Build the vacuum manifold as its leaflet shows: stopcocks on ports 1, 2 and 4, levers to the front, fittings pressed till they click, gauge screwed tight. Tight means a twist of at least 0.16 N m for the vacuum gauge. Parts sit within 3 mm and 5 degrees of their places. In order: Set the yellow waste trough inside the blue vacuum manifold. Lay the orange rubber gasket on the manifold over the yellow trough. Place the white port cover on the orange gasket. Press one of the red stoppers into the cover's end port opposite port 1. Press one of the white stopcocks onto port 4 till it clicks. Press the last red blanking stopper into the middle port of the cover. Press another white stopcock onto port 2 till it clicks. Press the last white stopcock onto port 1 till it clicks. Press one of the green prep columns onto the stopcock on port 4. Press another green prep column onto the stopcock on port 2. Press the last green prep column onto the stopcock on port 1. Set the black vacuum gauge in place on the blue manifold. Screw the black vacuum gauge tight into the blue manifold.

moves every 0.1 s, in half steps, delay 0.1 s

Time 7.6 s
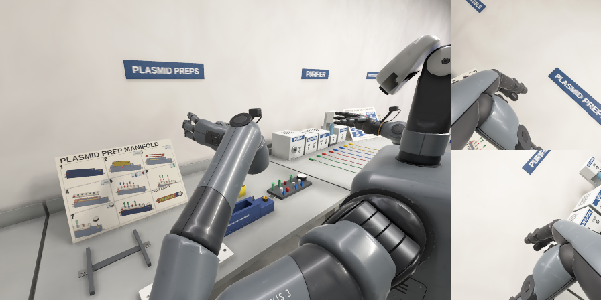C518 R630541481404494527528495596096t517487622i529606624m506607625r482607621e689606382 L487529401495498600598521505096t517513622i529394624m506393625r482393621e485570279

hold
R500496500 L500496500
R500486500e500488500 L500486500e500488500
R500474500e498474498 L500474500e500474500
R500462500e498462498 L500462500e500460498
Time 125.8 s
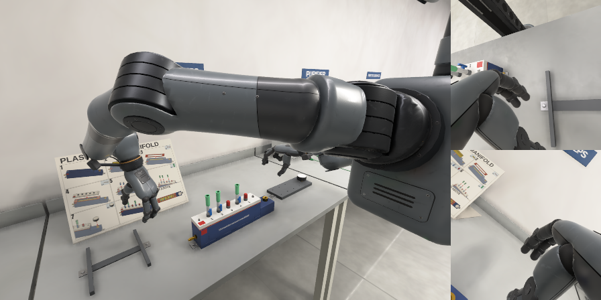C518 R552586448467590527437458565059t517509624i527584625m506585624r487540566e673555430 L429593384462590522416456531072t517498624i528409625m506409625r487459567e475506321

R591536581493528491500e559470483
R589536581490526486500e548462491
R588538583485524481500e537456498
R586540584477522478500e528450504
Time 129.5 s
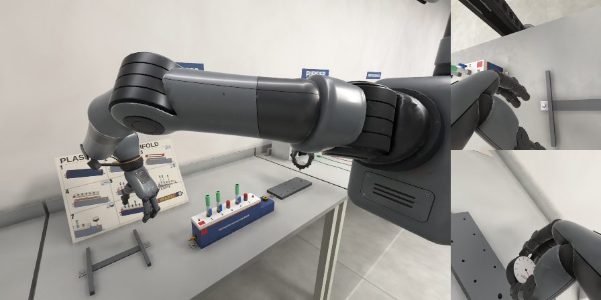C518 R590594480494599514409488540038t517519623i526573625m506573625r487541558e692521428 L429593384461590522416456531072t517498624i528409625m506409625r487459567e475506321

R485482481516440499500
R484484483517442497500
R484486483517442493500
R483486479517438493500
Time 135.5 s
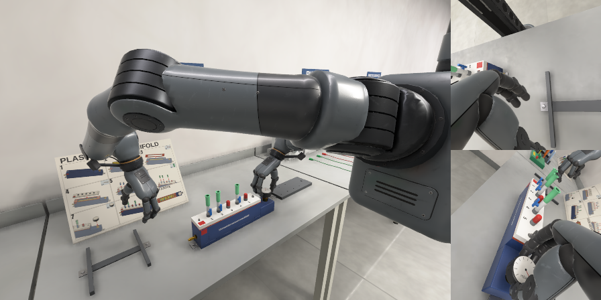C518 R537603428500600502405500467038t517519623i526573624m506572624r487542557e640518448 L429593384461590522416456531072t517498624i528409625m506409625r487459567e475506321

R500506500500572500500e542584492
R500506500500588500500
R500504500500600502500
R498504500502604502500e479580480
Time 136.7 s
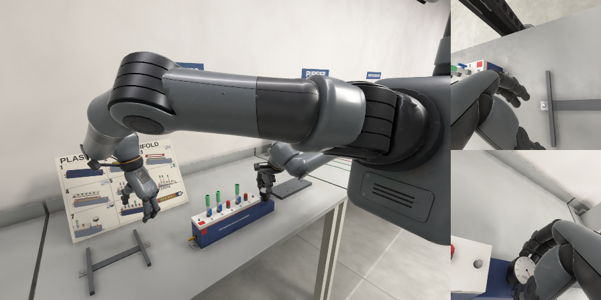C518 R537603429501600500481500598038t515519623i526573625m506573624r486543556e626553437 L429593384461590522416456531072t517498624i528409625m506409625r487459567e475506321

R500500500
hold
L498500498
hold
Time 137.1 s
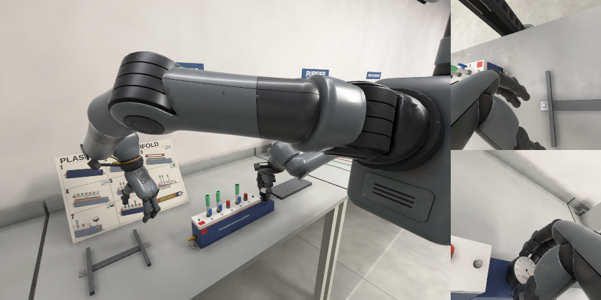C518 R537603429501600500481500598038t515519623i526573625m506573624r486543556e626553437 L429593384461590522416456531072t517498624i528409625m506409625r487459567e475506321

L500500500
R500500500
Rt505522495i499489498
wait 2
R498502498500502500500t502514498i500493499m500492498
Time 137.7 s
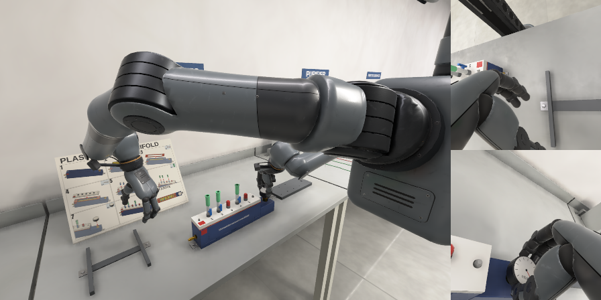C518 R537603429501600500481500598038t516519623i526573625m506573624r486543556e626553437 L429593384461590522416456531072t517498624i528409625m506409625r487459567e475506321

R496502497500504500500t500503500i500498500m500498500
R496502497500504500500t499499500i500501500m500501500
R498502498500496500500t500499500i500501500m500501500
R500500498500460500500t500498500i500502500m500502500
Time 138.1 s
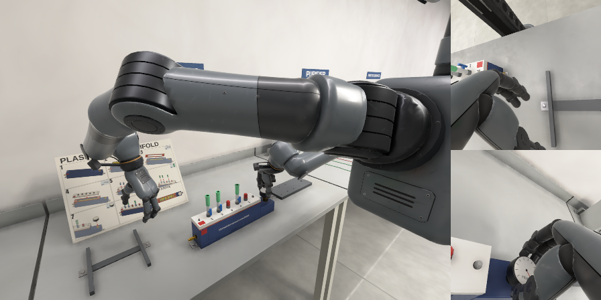C518 R537603429501600500483500598041t515517623i526575625m506575625r486543556e626553437 L429593384461590522416456531072t517498624i528409625m506409625r487459567e475506321

R504500501498422502500t500497500i500502500m500502500
R506498501498400502500t501493500i501506500m500506500r500499503e583446537
R506498501498394500500t501495500r500499505
R502500500498392500500t501497500r500500506e563436524
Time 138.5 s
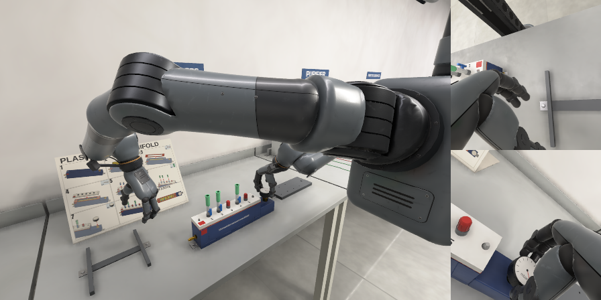C518 R537603428501600500431500573050t516513623i526579625m506579625r487542558e641543444 L429593384462590522416456531072t517498624i528409625m506409625r487459567e475506321

R500500500498392500500r500499505
R500500502498398500500r500499505
R502500502498404500500t500501500e487406516
R501498504498418502500r500499503
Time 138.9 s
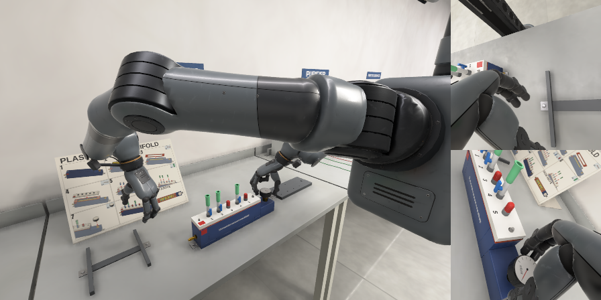C518 R538604428502600501400502503054t516511623i527581625m506582625r487541564e644526447 L429593384461590522416456531072t517498624i528409625m506409625r487459567e475506321

R499496506498432502500
R499498506498442500500e460452500 Le500500500
R498498502500442500500
R498498500500432498500e480548497
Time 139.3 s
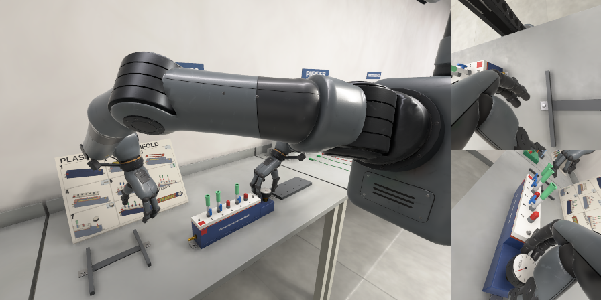C518 R538603429500600501411500454053t517512623i527581625m506582625r487540567e637516448 L429593384461590522416456531072t517498624i528409625m506409625r487459567e475506321

R500498498498418498500
R502500498496404497500
R498500498498394500500e416538481
R496498499498394500500
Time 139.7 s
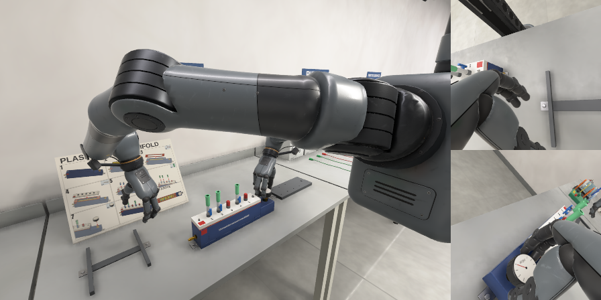C518 R538603429499600501456500410053t517512623i527581625m506582625r487540567e626528445 L430593384461590522416456531072t517498624i528409625m506409625r487459567e475506321

R496498499500392498500
R498498500500392498500e398506456
R500498500501394496500
R500498500503398496500
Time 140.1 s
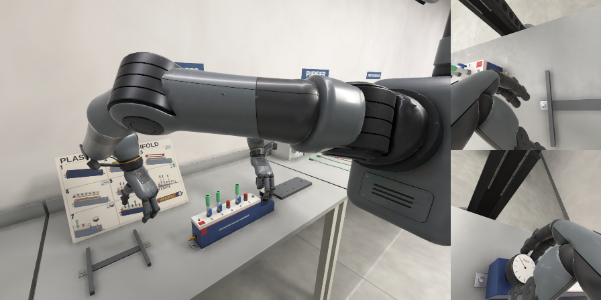C518 R537603429497600499534500406053t517512623i527581625m506582625r487540567e606530437 L429593384461590522416456531072t517498624i528409625m506409625r487459567e475506321

R500498500502406498500e437494460
R500498502502440498500
R502500502502476498500
R502500500
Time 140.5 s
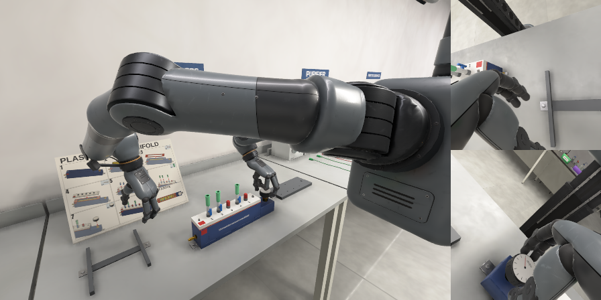C518 R537603429499600498578500438053t517512623i527581625m506582625r487540567e598529432 L429593384462590522416456531072t517498624i528409625m506409625r487459567e475506321

hold
Rt500502500i500498500m500497500
R500500500500502498500t500505500i500495500m500495500
Rm500495500
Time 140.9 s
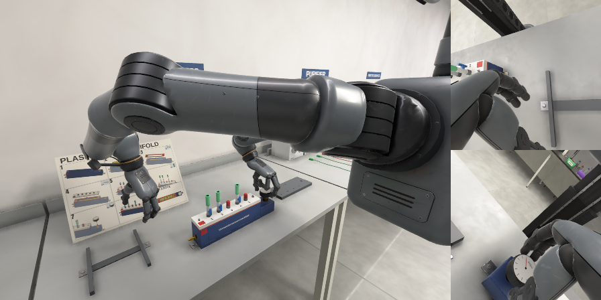C518 R537603429499600498579500439051t517513623i527580625m506581625r487540567e597529431 L429593384461590522416456531072t517498624i528409625m506409625r487459567e475506321

R500500500500504500500t500505500i499495500m500495500
Rt500504500i500500499m500495500
R500500502500504500500t500504500m500499500
R500500500500508500500t500504500i500501500
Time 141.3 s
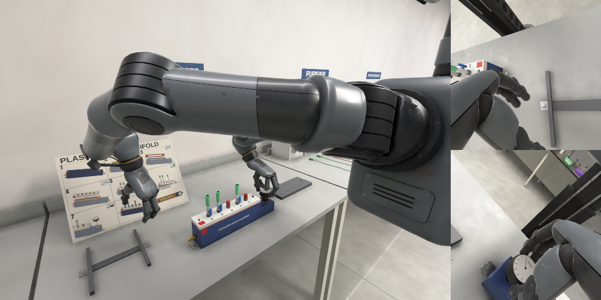C518 R537603429499600498577499437042t517518623i526578625m506576625r487540567e598530431 L429593384461590522416456531072t517498624i528409625m506409625r487459567e475506321

R500500500502534500500t501502500i500498500m500497499
R502502500502566500500t501509499i500494500m500492498r500500498e536500528
R504502503500588502500t502517497i499490499m500489497r500500497
R506500503500600502500t502520495i499489498m500489497
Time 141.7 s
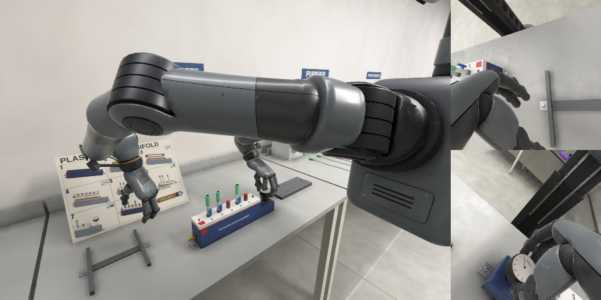C518 R537603429499600500552500415039t516520624i526577625m506574624r487540566e605530437 L429593384462590522415456531072t517498624i528409625m506409625r487459567e475506321

R504500503500606500500t502521495i499489498m500489497r500500497e594496545
R504502501500608500500t503521495r500500497
R504502499500608502500e600480536
R504502499500606502500r500500497
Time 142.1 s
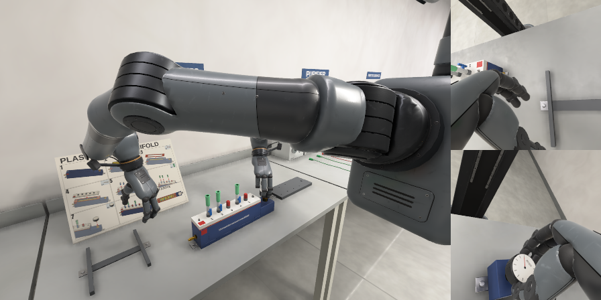C518 R537603429500600501476501403038t515521623i526576624m506573624r487540562e625528445 L429593384462590522415456531072t517498624i528409625m506409625r487459567e475506321

R504502499500598500500
R504502499500590500500e557450511
R502502498500578502500t504521495r500501498
R502502498500568502500
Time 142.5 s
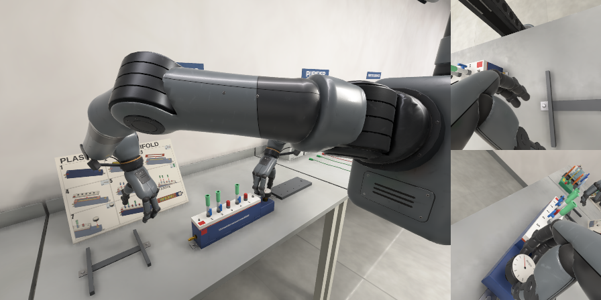C518 R537603429501600501419501441038t516521623i526576624m506573624r487540559e637518448 L429593384462590522416456531072t517498624i528409625m506409625r487459567e475505321

R503502496500562502500e528504502
R501502494500558502500r500501498
R501502494500566502500
R501502494500580502500
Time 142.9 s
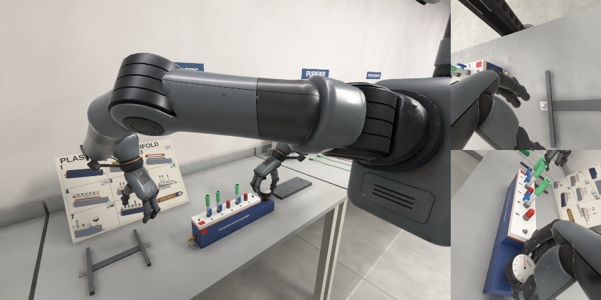C518 R538603429501600501401501484038t516520623i526575624m506573624r487542557e644524448 L429593384461590522416456531072t517498624i528409625m506409625r487459567e475506321

R499500494500594502500
R499500494500602502500
R497500495502604502500
R497500495502606502500e437562476
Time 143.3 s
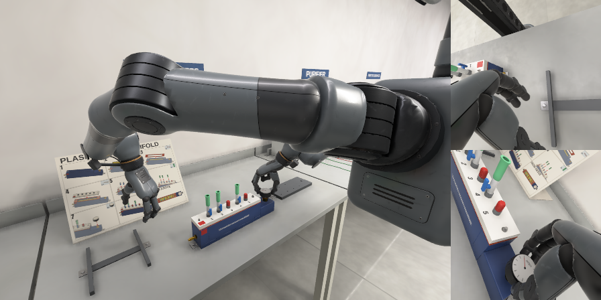C518 R538603429501600499414501551038t516520623i526576624m506573624r487542556e643542444 L429593384461590522416456531072t517498624i528409625m506409625r487459567e475506321

R495498495502604500500
R494498497502600500500e416538471
R494498497502578500500
R494498497502540500500
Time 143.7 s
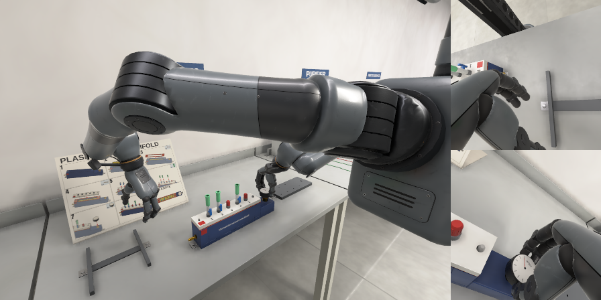C518 R538603429500600499472501596038t515520623i526575624m506573624r487542556e628551438 L429593384461590522416456531072t517498624i528409625m506409625r487459567e475506321

hold
R496498499t506521495r500501500
hold
R498500500500500500500
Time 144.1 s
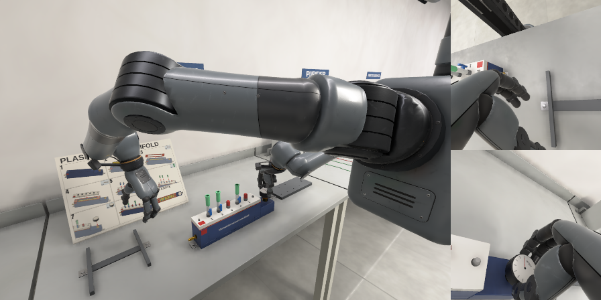C518 R538603429500600499482501598038t516520623i526575624m506573624r486543556e627552438 L430593384461590522416456531072t517498624i528409625m506409625r487459567e475506321

hold
hold
hold
R496498499502502500500t503514497i499493499m500494498
R494498499t500503500i500498500m500499500
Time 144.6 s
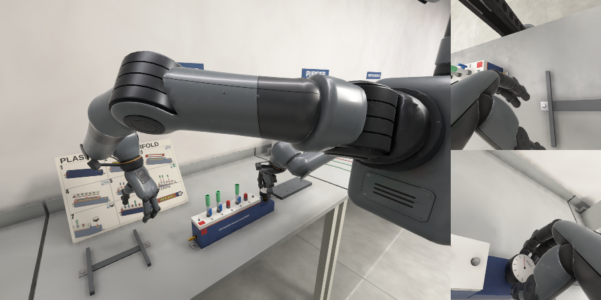C518 R538603429500600499482501598038t517520623i526576624m506573624r486543556e627552438 L429593384461590522416456531072t517498624i528409625m506409625r487459567e475506321

R494498499502502500500t500499500i500501500m500501500
R494498499500496500500t500499500i500502500m500502500
R494500499500460500500t501499500i500502500m500502500
R496500499500420500500t501498500i500503500m500502500e560458532
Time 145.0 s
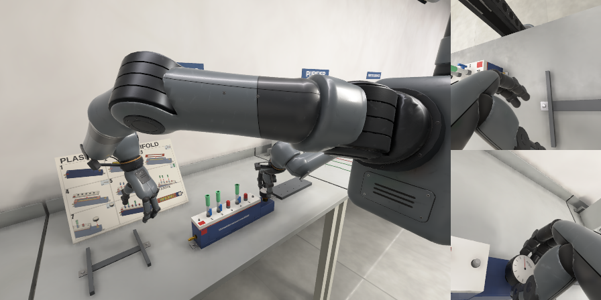C518 R537603429500600499479501598043t516517624i526577624m506575625r486543556e629551439 L429593384461590522416456531072t517498624i528409625m506409625r487459567e475506321

R502500500500398500500t501494500i501506500m500506500r500499502
R504500501500392500500t500494500i500504500m500507500r500499505
R506500501498392500500t500496500i500501500m500505500r500499505e565436524 L502498502
R504500503498394500500t500499500m500501500r500499505
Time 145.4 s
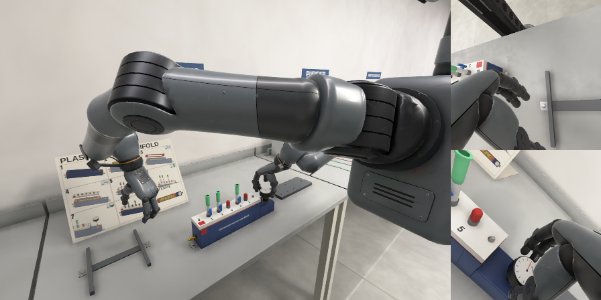C518 R537604428501600501418500557053t517512624i527582624m506582625r487542559e643538445 L429593384461590522416456531072t517498624i528409625m506409625r487459567e475506321

R500500502498398500500r500499505
R498500502498404500500r500499505e488408514 L498502498
R500498502498420500500
R499496504498438502500
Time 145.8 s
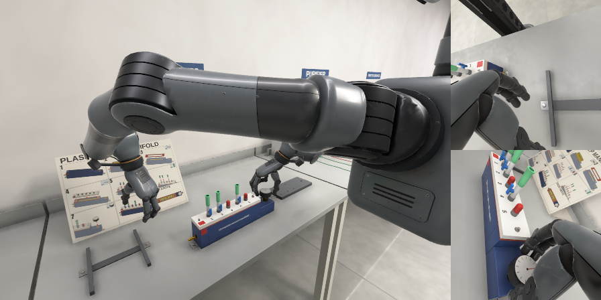C518 R538604428501600501401501487053t516512624i527581624m506582625r487541566e642520448 L429593384461590522416456531072t517498624i528409625m506409625r487459567e475506321

R499498504500446500500
R499498504500446500500i500501500
R500498500500436498500e484534500
R500500498498422498500
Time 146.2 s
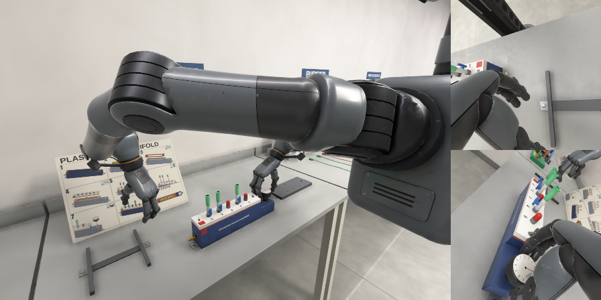C518 R537603429500600501415500448053t517512624i527581624m506582625r487541567e636517448 L429593384461590522416456531072t517498624i528409625m506409625r487459567e475506321

R500500500498408498500
R500498500498398500500 L500498500
R498498498498392500500e411532474
R498500498498390498500
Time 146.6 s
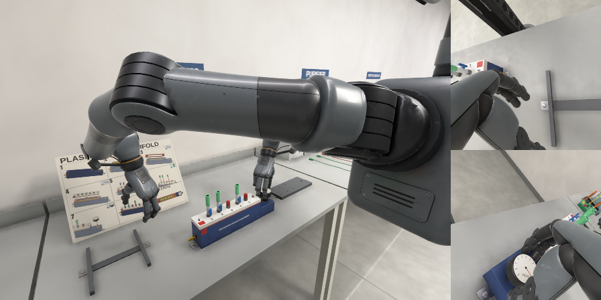C518 R537603429498600501468500405054t517512624i527582624m506582625r487541567e623528444 L429593384461590522416456531072t517498624i528409625m506409625r487459567e475506321

R498498500500392498500
R500500500500392498500e402504452
R500498502503396496500
R500498502503400496500
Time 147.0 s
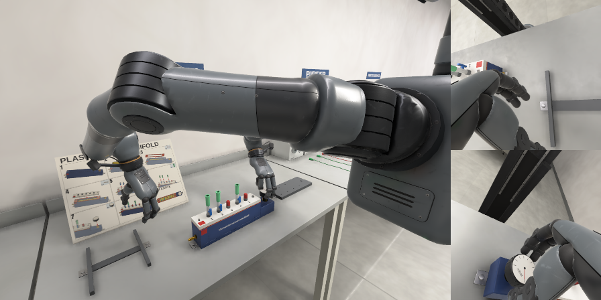C518 R537603429498600498546499411054t517512624i527582624m506582625r487541567e603529435 L429593384461590522416456531072t517498624i528409625m506409625r487459567e475506321

R500500500502426498500
R500500502502466498500
hold
hold
